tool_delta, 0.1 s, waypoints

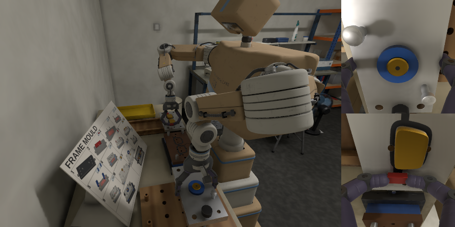R 6 566 915, 5 97 -23, 98 0 21, 20, tips 0 -20 129, 0 17 130. L 84 511 422, 0 100 0, -98 0 -21, 113, tips 0 64 147, 0 -65 147. Base. Camera 605, 0 47 88, 100 0 0

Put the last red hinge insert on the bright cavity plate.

R499500501500501500486t500510495i500482490 L500500496500500499485t500448496i500575484 B500500500
